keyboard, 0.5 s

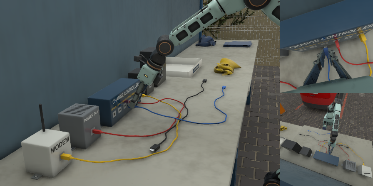R -39 421 1182, -46 87 18, 38 0 93, 16. Base. Camera 1345, -1 31 95, 100 4 0

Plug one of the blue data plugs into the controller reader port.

> a9 f1 w4 x16
